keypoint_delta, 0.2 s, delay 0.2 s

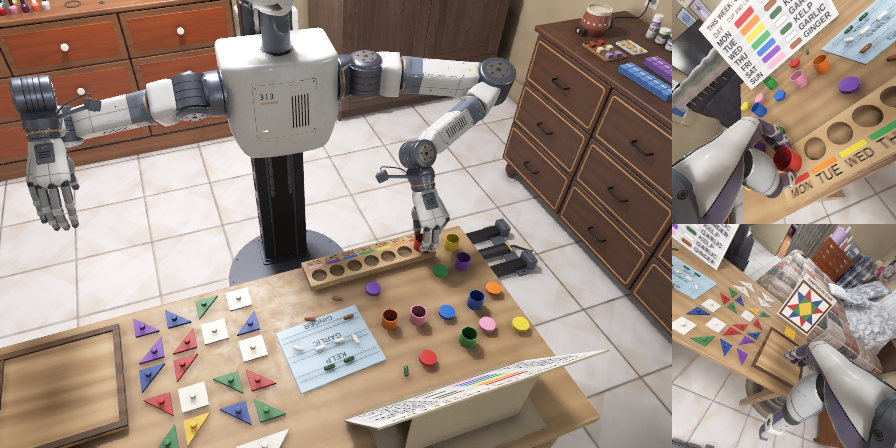R -531 747 798, 0 100 0, 27 0 -96, 96, tips 15 -12 123, 21 106 124, 4 106 125, -13 107 122, -28 104 102. L 230 980 922, 0 100 0, -35 0 94, 28, tips 14 -26 124, 24 -69 125, 6 -69 125, -10 -42 56, -22 -42 51. Base. Camera 1025, 1 71 71, 100 -1 0

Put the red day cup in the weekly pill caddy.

R500500500 L499504500505500487495500514t503479493i498513496m500511496r500500500l501500500 B500500500
